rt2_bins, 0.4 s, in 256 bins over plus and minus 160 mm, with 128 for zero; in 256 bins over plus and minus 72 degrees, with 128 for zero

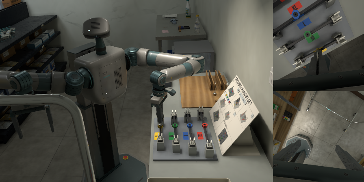R 220 -567 283, 0 0 -100, -54 -84 0, 128. L 469 17 127, 0 0 -100, 28 -96 0, 3. Base. Camera 1255 -945 974, -62 63 -47, 74 67 -8

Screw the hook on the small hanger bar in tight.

0 128 128 128 128 128 128 0 128 128 128 128 128 45 255 128 128 128
